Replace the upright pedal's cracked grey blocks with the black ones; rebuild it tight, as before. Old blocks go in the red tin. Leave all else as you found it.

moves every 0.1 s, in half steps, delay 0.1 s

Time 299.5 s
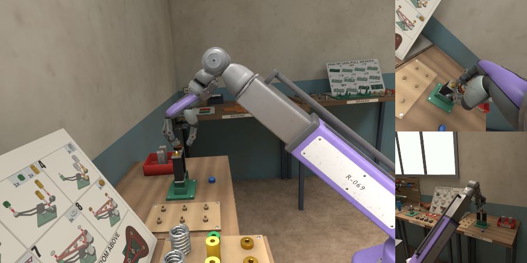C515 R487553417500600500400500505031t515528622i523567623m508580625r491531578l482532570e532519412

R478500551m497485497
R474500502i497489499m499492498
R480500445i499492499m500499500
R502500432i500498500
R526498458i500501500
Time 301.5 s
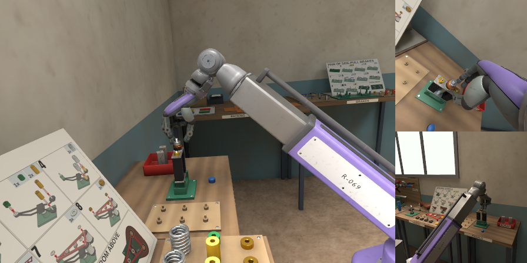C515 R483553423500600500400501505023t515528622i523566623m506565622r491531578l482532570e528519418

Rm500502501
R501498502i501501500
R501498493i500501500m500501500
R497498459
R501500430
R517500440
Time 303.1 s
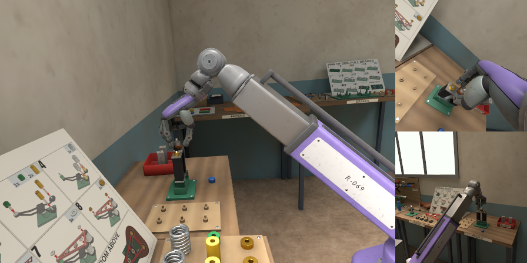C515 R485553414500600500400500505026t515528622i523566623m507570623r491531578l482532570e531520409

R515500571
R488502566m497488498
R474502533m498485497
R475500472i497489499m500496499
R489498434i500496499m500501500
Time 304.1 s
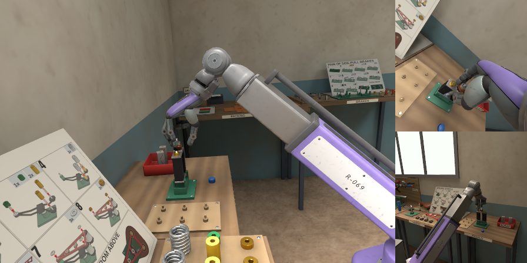C515 R486553418500600499400500504032t515528622i526571623m507578625r491531578l482532570e532520414

R474502533m499486497
R475500472i497489499m500496499
R489500434i499496500m500501500
R515500441i500499500
R534500483i500501500
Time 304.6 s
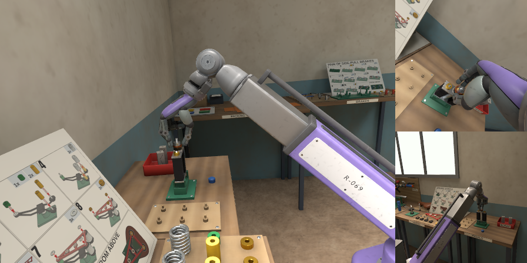C515 R483554414500600500400500505024t515528622i523566623m506567623r491531578l482532570e529520409

R530498539
R513500572
R489502568m497489498
R473502536i498499500m498484497
R474500475i497490499m500495499
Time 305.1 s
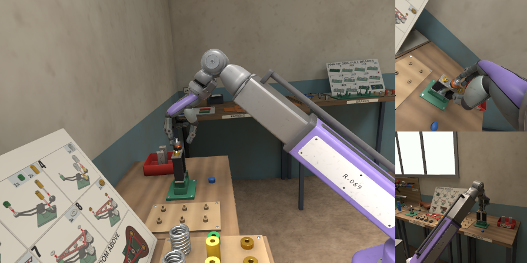C515 R484554423500600500400500505026t515528622i524570623m506566623r491531578l482532570e529520417

R489498434m500501500
R515498441i500499500
R533498481
R530498539i500501500
R514500573m500496499
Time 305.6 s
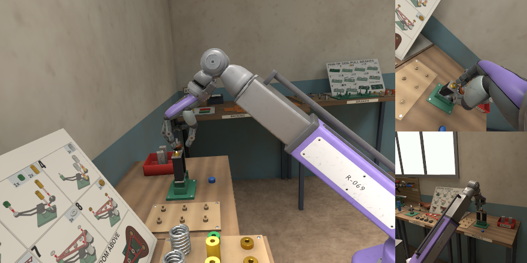C515 R486553415500600500400500505029t515528622i524567623m509576625r491531578l482532570e532520410

R490502570m498489498
R472502543m498484497
R474502528i495495500m499489497
Ri497494500m500499500
Ri499498500m500503501
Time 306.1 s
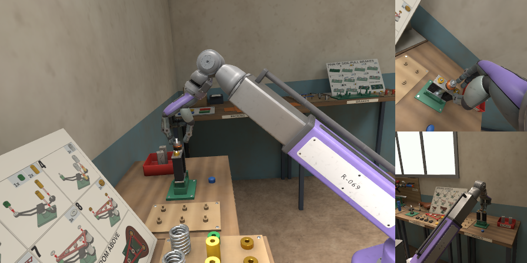C515 R483554424500600500400500505023t515528622i524567623m506564622r491531578l482532570e528519418

hold
Ri501501500m500502500
hold
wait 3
R500482500t500499500i500501500m500501500
R500464500m500502500
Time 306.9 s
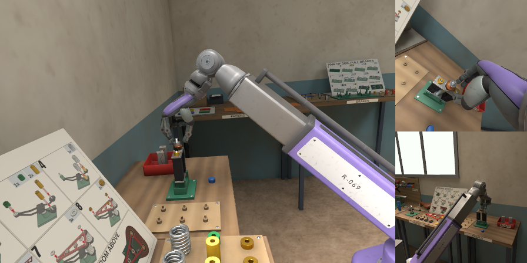C515 R483554423500600500400500505024t515528622i524567623m506567623r491531578l482532570e528519417

R502452499i500501500
R502452499
R500468500
R500486500
hold
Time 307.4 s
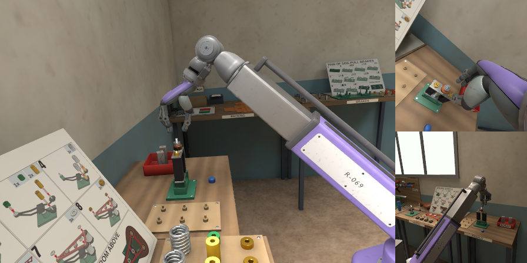C515 R483544423500600500400500505027t515527622i524568623m506569623r491531578l482532570e527511418

hold
Rt500498500i500502500m500499500
Rt500491501i499511500m499492497
Rt500479502i496523499m499481488
Rt500470500i494529496m500474477
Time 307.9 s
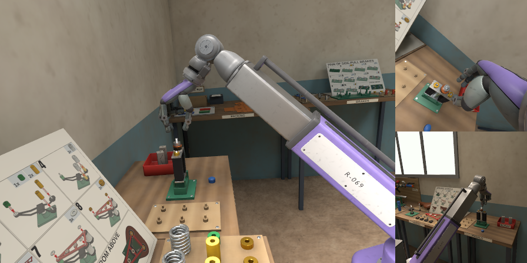C515 R483544423500600500400500505038t515517623i523580624m505559618r491531578l482532570e527511418

Rt500473498i494523495m501478471
Rt500483498i495513496m501489481
Rm501495490
Rm500498494
hold
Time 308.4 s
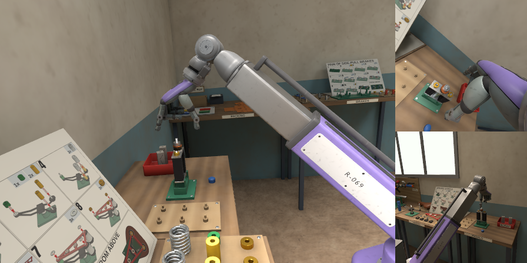C515 R483544423500600500400500505065t515490622i515603619m506537590r491531578l482532570e527511418

R500500496512496501500t500503500i500497501
R499500489533486499500t500507500i500494502
R500502482549478500500t500510500i500491503
R502502481557476503500t500510500i500490503
R502504481558476505500t500510500i500490502
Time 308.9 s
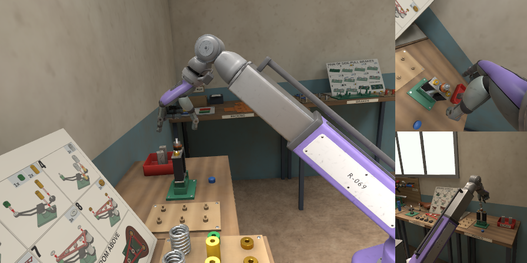C515 R483545422498596527400500494051t515500622i515594621m506537587r491531578l482532570e528513407

R502504481559474506500t500511500i500490502
R503506483558474509500t500510500i500489501
R504508485557474512500t500508500i499490501
R504510485556476514500t500506500i499490500
R504512485555476517500t500505500i500490500
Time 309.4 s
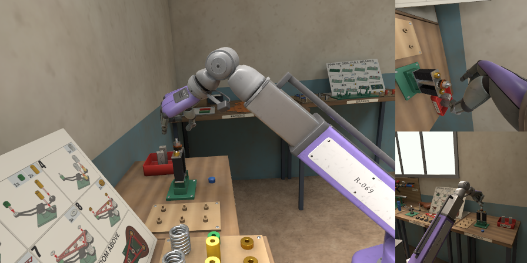C515 R482545419481572567404500473029t515514622i515578623m506537587r491531578l482532570e536524392

R505516487552476519500t500505500
R505522488547478519500t500506500i500494500
R505528493534484514500t500507500
R503532496517492507500t500508500
R500532500t500502499i500495500m500499499r500500499
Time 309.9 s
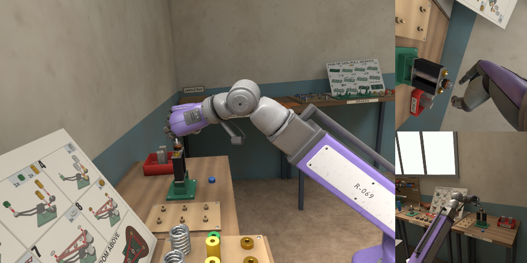C515 R483550417462543582409500458015t515523623i515569623m506537587r491531578l482532570e545541386

R500528500t500501499i500499500m500499500
R500522500500500500500t500502499i500499500
Rt500502500i500502500
hold
Rm500501500
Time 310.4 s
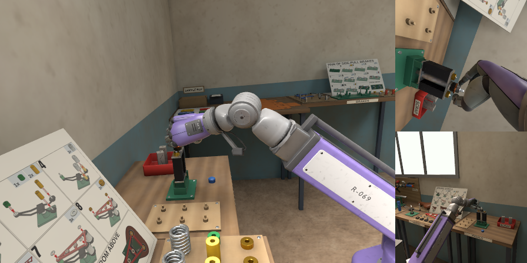C515 R482555417462542582409500458012t515526622i515568623m506537587r491531578l482532570e545545386

R501500502
hold
hold
hold
R501500502
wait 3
Rt500503500i501495499
Rt500505500i501494499
Ri500496499
Rt500504500i499504500
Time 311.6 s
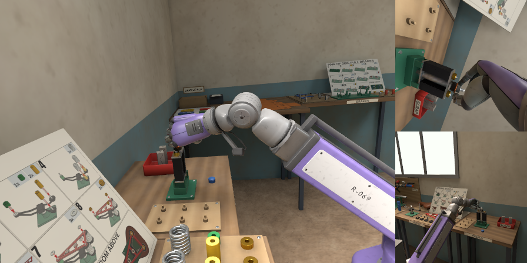C515 R482555418462542582409500458006t515529622i516564622m506537587r491531578l482532570e545546386

Rt500499500i499506501
Rt501512496i501492499m500499498r500499498l500500499
Rt503522491i504478494m500498496r500499496l501499496
Rt504531485i505468488m500498496r500499496
Rt505533482i506468486m500498496r500499496l502499496
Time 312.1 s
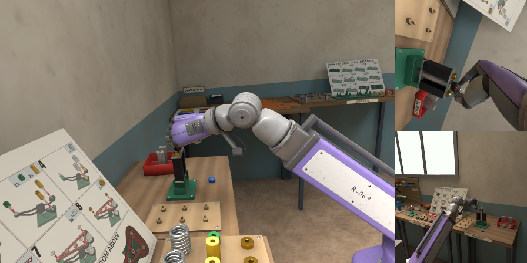C515 R483555418462542582409500458000t515534621i516562622m506535584r491531576l482532567e545546386

Rt506536479i506464483m501498496r500499496l502500496
R498500496500508500500t507538475i507461479m501499496r500499496l501500496
R496500496500526500500m500499496r500499496l501499496
R493500495500544500500t507538476m500499496r500499496l500499496
R492500493499554498500i508463480m500499496r500499496
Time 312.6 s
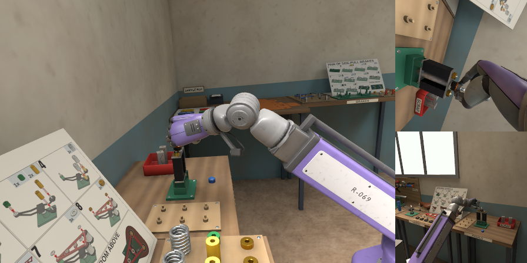C515 R482555418471542586405500468000t514536620i516560622m507533578r492529571l484531561e541545382

R491498491500560500500m500499496r500499496l500500498
R491498491500566500500t509538475i507464481m500499496r500500496l500501498
R494498492502556499500i507465481m500499496r500500496
R496498491502532499500
Rt509539474m500500497r500500497
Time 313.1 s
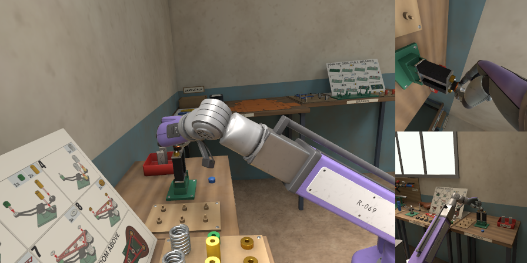C515 R482555419513542590401500514000t513535621i516559621m507532572r492528565l483531557e524544372

hold
hold
R501498497500500500500
hold
R500498496
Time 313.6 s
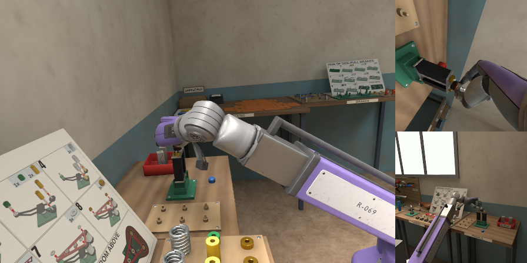C515 R482555420514542590401500516000t514537620i516559621m507532570r492528564l483531556e524544372

Rt509537476r500501498
Rt508534480i506468484
Rt503517493i502485495r500500499
Rt499500500i500501500r500499500
hold
Rt500500499
Ri500499500
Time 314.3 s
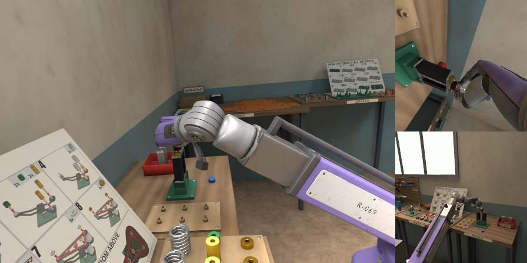C515 R482555419514542590401500516000t513534621i516562622m507532570r492528564l483531556e524544371

Rt501500499i500501500
Rt501500499i500501500
Rt501500499
R503500496500482500500
R505498493500458500500
R510500493499442498500
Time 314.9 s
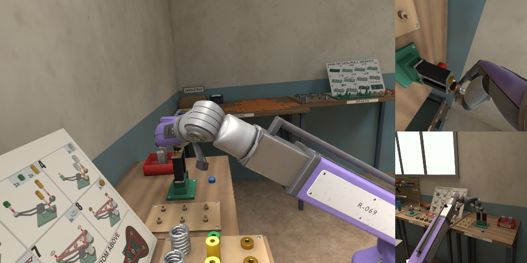C515 R482555418508542590400500509002t514531620i516563622m507532570r492528565l483531556e529544373

R511500499499436498500
R510500502498434501500t501500500i500504501m500501504r500501503l500500503
R509500504498434501500t502502500i500502500m499504516r499503513l499501514
R507498505499452503500t502509499i501493499m500503511r499502508l500500510
R504498503501474502500t501495502i499502500m500501504l500500504
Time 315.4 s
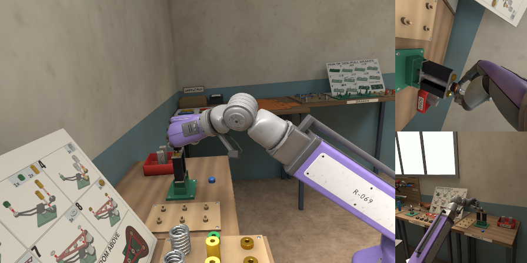C515 R482555417462542582409501458004t515531620i516566622m506534580r492530573l482531565e546546387

Rt500493502m500501503r500501503l500501502
Rt500492502i499506501m499502505l500501504
Rt500497500i500503500m500501503
Rt500504500i500501500m500501503l500501503
Rt500508500i500496500
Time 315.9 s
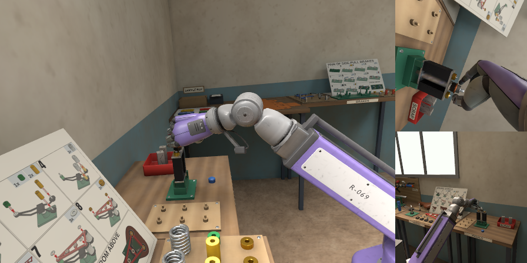C515 R482555417456542579413500452011t515526622i515569623m506536586r492531578l482532570e547546388

Rt500506500i500498500m500500501
Rt500506500i500497500
Rt500500499i500496499
Ri501495499
Ri500498500
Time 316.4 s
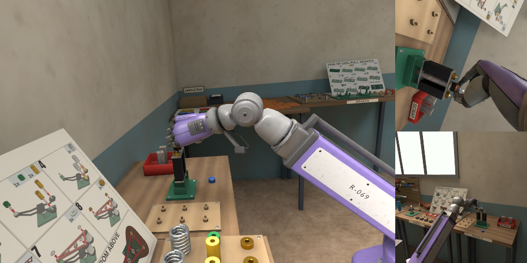C515 R482555417456542580412500452004t515531622i515564622m506536587r492531578l482532570e547546388

Ri500502501
Ri500501500
Ri500498499
Ri500498500
Ri500502500
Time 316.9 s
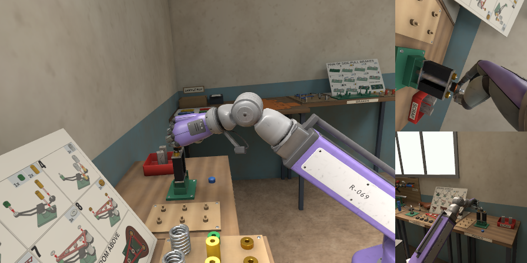C515 R482555417456542580412500452004t515530622i516563622m506536587r492531578l482532570e547546388

hold
Ri500499500
Ri500496499
Ri500495499
Ri500501500
Rt501510497i501493499m500500499r500500498l500500499
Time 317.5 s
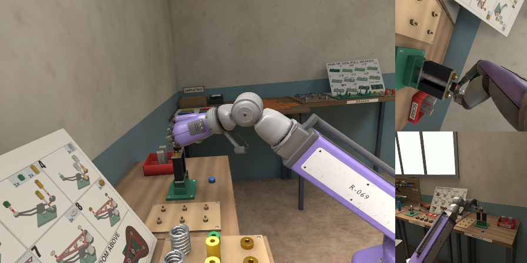C515 R482555417456542580412500452004t515530622i516562622m506536587r492531578l482532570e547546388

Rt502521493i503482495m500498496r500499496l501499496
Rt502520492i503481494
R500500500499506498500t503522492i504480493m500498496r500499496l502499496
R497500499499522498500m500498496r500499496l502500496
R495500498500538500500t503522491i503479493m500498496r500499496l501500496
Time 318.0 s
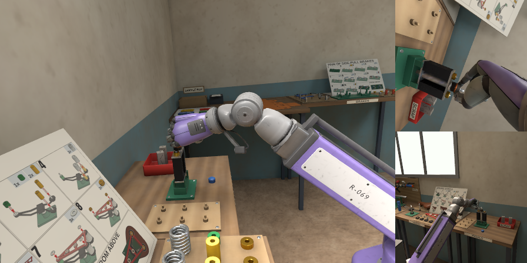C515 R482555417458542581411500454000t515534621i518561622m506534582r492530574l483531565e546545387

R492502497500552500500t503526488i502473490m500499496r500499496l501499496
R491504500500560500500t504531484i503469486m500499496r500499496l500499496
R489502501500566500500t506536480i505465483m500499496r500499496l500500496
R491498500500560500500t508540476i507462480m500499496r500499496
R496498496500538500500t509543472i509460477m500499496r500500496
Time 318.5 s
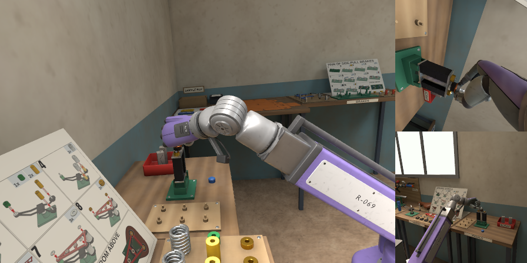C515 R482555418501543590400500502000t513533622i516558622m507532575r492528567l483531558e530544374

R499498494502518499500
Rt510544471m500500497r500500497l501500499
Rr500500497
R502498499500500500500
Rm500501498
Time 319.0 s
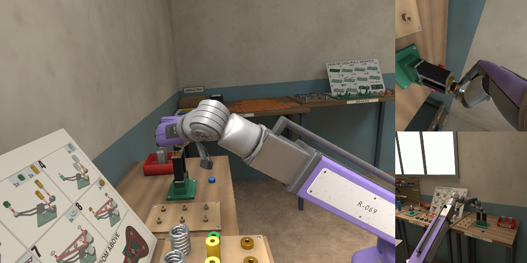C515 R482555418508542590400500509000t514534622i516559622m507532570r492528564l484531556e526544372

hold
hold
hold
R500498500
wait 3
Rt506529486i505474489
Rt501505499i501495499r500500499
Rt500499500i500501500r500500501
Rr499500500
Rt500500499i499501500r500500499
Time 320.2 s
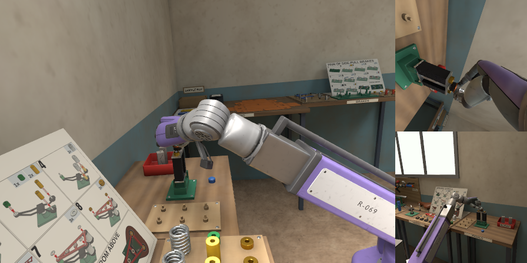C515 R482555418508542590400500509001t514531623i516561622m507532570r492528565l484531556e526544372

R503500501r500500499
Rt500497499i499503500
Rt501493500i499508501m500500503r499501505l499500504
Ri499511501m500502511l499500505
Rt501497500i500506500m500501508l499501509
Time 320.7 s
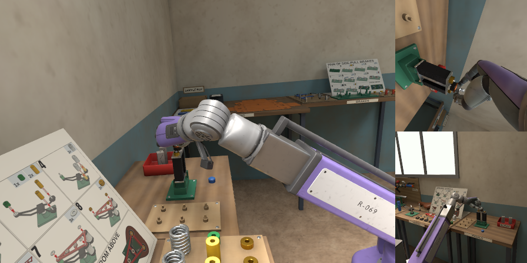C515 R482555418508542590400500509008t515526622i515567623m507532572r492529568l483531558e527544372

Ri500501500m500503510r500502506l500500505
Rt500501500m500502507r500502505l500500506
R500494500m500502507r500502504l500500505
R500480500m500501503r500501503
R501468497m500501502
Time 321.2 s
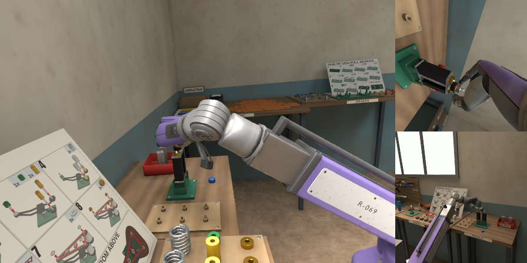C515 R482553418508542590400500509013t515525622i515570623m507536586r492531576l482531568e526543372

R502458499r500500502l500501502
R500462500
R501476502l500501502
hold
hold
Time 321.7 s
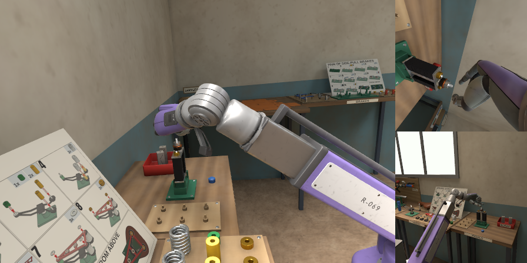C515 R482547418508542590400500509013t515525622i515570623m507536587r492531578l482532570e526537372

hold
Rt500498500i500504500m499501502
Rt500488502i502514500m498510516
Rt500476502i505525499m498529531
Rt500470500i505527496m501550532
Rt500477498i502521496m502554519
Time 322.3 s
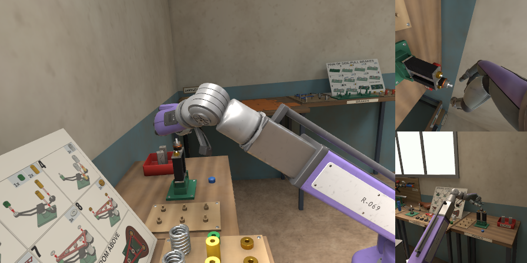C515 R482547418508542590400500509049t515508624i519589623m506556612r492531578l482532570e526537372

Rt500487498i504510497m501539505
Rm500520499
hold
R501498502497500499500t500501500m500500499
R513496509483500502500t500504500i500496502m500495500
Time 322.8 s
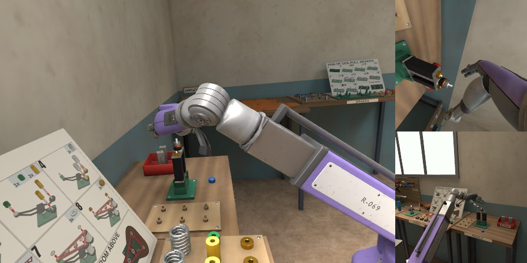C515 R482547418508542590400500509093t515490622i524603619m506605623r492531578l482532570e526537372

R529494522463498503500t500508500i500493502m500492500
R542490531449498505500t500510500i500491503m500490500
R548490534442498504500t500510500i500493502m500489500
R549490536437498504500t500511500i500494502m500489500
R550492538437498504500t500511500i500493501m500489500
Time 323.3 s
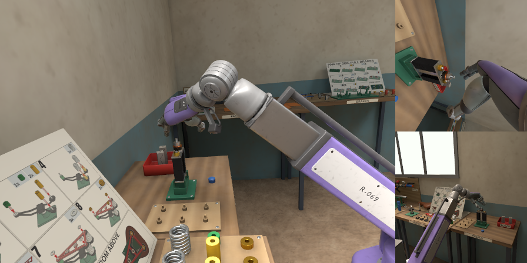C515 R490547423506571570400500508075t515503622i524594622m506591623r492531578l482532570e534524388

R548502539437498504500t500509500i500491501m500489500
R546516539437498504500t500507500i500490500m500489500
R541542542439498503500t500505500i500489500m500495500
R537568547439500503500t500505500i500490500m500496500
R530592543446500504500t500506500i500496500
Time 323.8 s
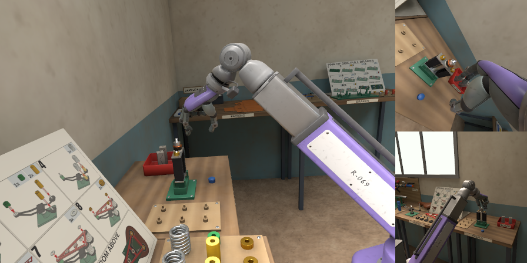C515 R501552431502597526400500505047t515515622i523579623m506576623r492531578l482532570e544522415

R524598535459500503500t500498500i500499500m500498500
R515596522474500502500t501512497i499492499m500491498r500499497l501500498
R507586510t500498500i500498500m500499500r500500499l500500501
R501568502t499500500m500502500
R500552500500500500500t499498501m500504501
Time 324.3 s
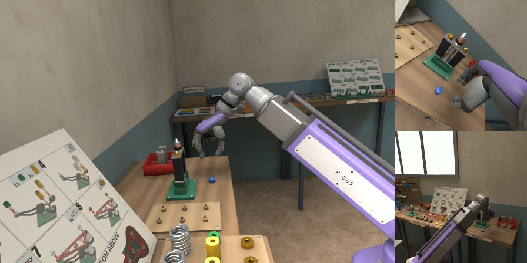C515 R505575436500600500400500506036t515521622i523572623m506571622r492531577l482532570e549541426

R500530500
hold
hold
hold
hold
hold
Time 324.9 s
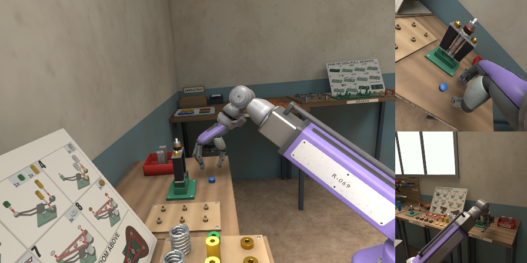C515 R505580436500600500400500506038t515521622i523574623m506574623r492532578l482532571e549545426

R499498498
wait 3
R501508484
R501518470
R502530463
R500534469
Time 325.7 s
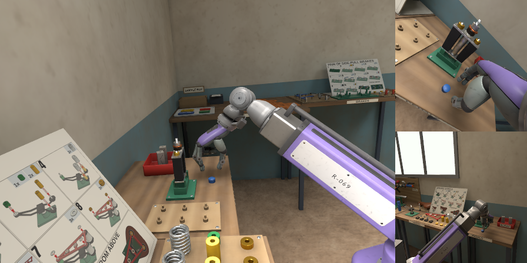C515 R505583432500600500400500506038t515521622i523574623m506574623r492532578l482532571e550547422

R501534479
R500528491
R502516499
hold
R500500500
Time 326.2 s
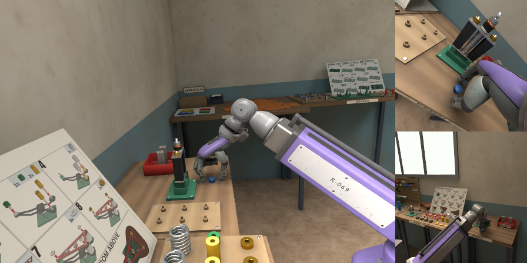C515 R505589429500600500400500506038t515521622i523574623m506574623r492532578l482532571e551552419

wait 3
Rt500503500i500498500m500498500
Rt500507500i500495500m500495500
Rm500495500
Rt500506500i500495500m500495500
Rt500505500i500495500m500495500
